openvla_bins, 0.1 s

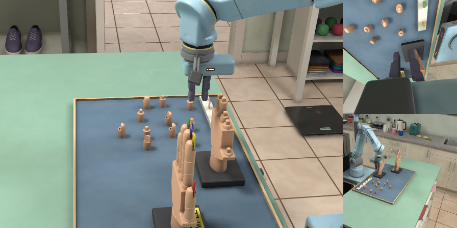R 49 -41 1147, -4 86 50, 99 -4 15, 17. Camera 688, 5 -86 -51

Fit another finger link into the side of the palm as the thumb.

127 139 135 128 128 128 60
